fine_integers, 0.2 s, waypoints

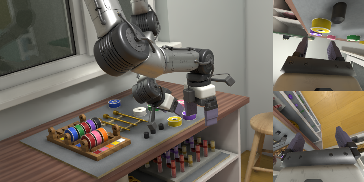R 329 -118 147, 0 0 -100, 64 -77 1, 94. L 200 128 75, 39 66 -64, -86 52 0, 60. Camera 453 -1286 628, -25 92 -31, 97 23 -10
32927,-11779,14701,29510,10625,31,9400,20034,12830,7465,-11427,20280,5368,6014

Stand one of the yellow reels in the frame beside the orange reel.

32923,-11778,14702,29510,10625,30,9400,19969,12908,5766,-11430,20289,5360,6014
